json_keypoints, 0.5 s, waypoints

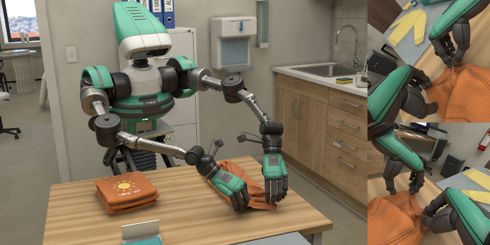R 692 39 33, 3 39 -92, 96 25 13, 0, tips 17 36 125, 22 51 126, 7 50 126, -13 47 122, -28 49 110. L 710 134 39, -6 4 -100, -80 59 7, 37, tips 15 -21 125, 21 -73 126, 4 -73 125, -13 -74 122, -27 -75 109. Base. Camera 1564 -676 641, -83 48 -28, 51 86 -4
{"right": {"points": [689.3, -7.9, 143.8, 682.7, 36.6, 32.1, 701.9, 41.6, 34.8], "thumb": [16.7, 36.3, 125.0], "index": [22.0, 51.4, 126.0], "middle": [6.5, 50.4, 125.8], "ring": [-12.7, 47.0, 122.1], "little": [-27.8, 48.8, 109.5]}, "left": {"points": [717.0, 129.7, 159.2, 686.8, 150.8, 41.4, 732.8, 117.1, 37.5], "thumb": [14.8, -20.6, 124.7], "index": [20.8, -72.8, 125.7], "middle": [4.4, -72.7, 125.3], "ring": [-12.5, -73.7, 121.6], "little": [-27.3, -75.3, 109.0]}, "base": [0.0, 0.0, 0.000]}

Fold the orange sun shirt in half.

{"right": {"points": [689.4, -8.0, 143.8, 682.8, 36.6, 32.1, 702.0, 41.6, 34.8], "thumb": [19.8, 73.2, 106.5], "index": [18.7, 31.3, 116.6], "middle": [5.2, 39.7, 120.1], "ring": [-12.6, 46.6, 121.9], "little": [-27.8, 48.7, 109.5]}, "left": {"points": [716.9, 128.3, 136.7, 687.7, 148.5, 18.6, 733.8, 114.7, 15.3], "thumb": [15.0, -20.6, 124.7], "index": [20.7, -72.7, 125.7], "middle": [4.4, -72.6, 125.3], "ring": [-12.5, -73.8, 121.6], "little": [-27.3, -75.3, 108.9]}}
